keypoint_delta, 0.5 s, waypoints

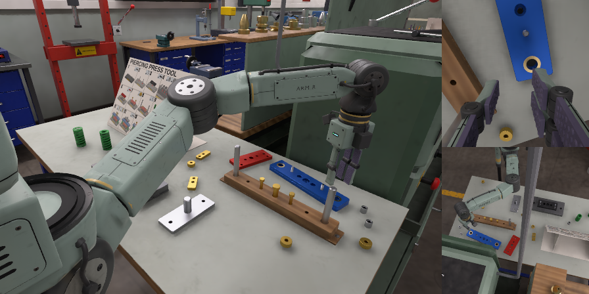R 301 383 575, -1 100 -1, 93 1 37, 34. Base. Camera 485, 1 47 88, 100 -2 0

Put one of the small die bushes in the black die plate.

R565523437506501508500499496
